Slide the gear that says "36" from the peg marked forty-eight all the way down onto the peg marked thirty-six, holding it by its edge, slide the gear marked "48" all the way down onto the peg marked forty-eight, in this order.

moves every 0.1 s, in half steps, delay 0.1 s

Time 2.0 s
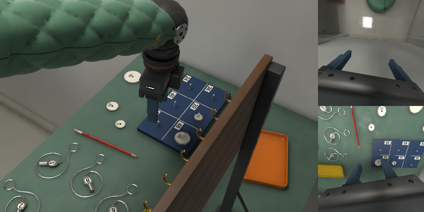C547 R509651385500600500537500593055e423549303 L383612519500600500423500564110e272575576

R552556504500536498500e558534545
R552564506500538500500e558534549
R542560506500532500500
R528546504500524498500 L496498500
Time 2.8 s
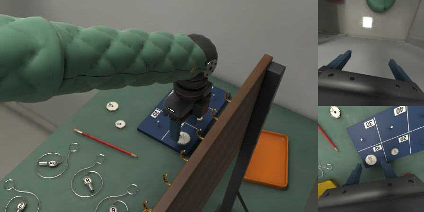C547 R522668386500600500565500576055e434556311 L383612519500600500423500564110e272575576

hold
hold
R498502500
R496510498
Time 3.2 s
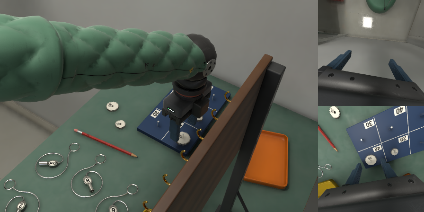C547 R522669386500600500564500576055e435556312 L383612519500600500423500564110e272576576

R496520498
R498524500
R498522502
R498518500e519518516
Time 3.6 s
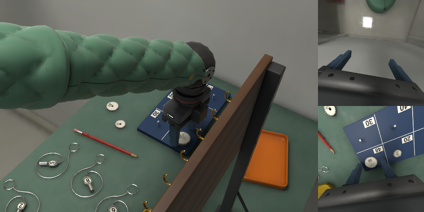C547 R522674386500600500564500576055e436559312 L383612519500600500423500564110e272575576

R496510500
hold
R496496500
R496496498500500500472
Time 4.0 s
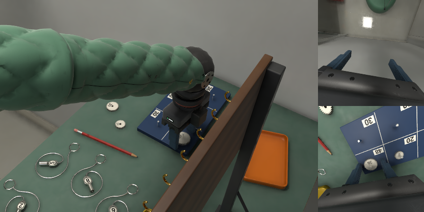C547 R522676386500600500564500576055e437559313 L383612519500600500423500564110e272576576

hold
hold
hold
hold
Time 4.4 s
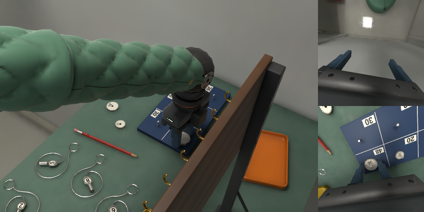C547 R521676386500600500564500576037e437559312 L383612519500600500423500564110e272576576

hold
hold
hold
R496494500
R496490500
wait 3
